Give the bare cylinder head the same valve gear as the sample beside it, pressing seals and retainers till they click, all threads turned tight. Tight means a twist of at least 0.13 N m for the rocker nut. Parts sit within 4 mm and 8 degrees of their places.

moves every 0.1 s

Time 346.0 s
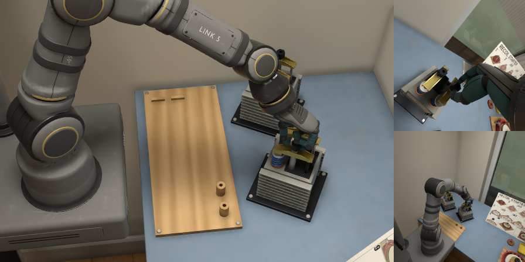C550 R546723432492600502596509473008t513526604i513556605m505537561e459631430

R503498499501451504500m500500501
R502498500501452503500i499502501
R501498500501451502500
R501498501501447501500
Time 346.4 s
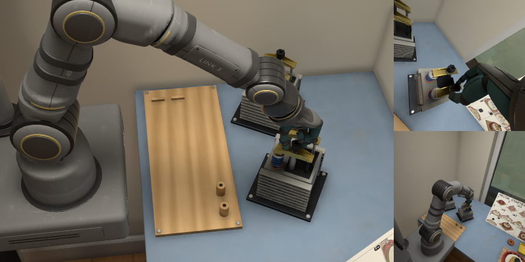C550 R546722431488599495594513531013t513522604i512558606m505537562e461631419

R501498501501441500500
R501499501502436500500
R500499501502433500500
R500499501502432501500
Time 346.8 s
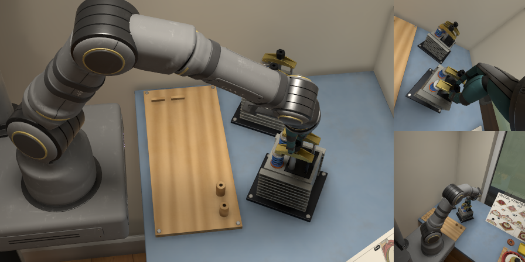C550 R546722432495599488545513589013t513521604i512558606m505537562e469635409

R500499500501431501500
R500500499501432501500
R499500499501432500500
R499500499500432500500
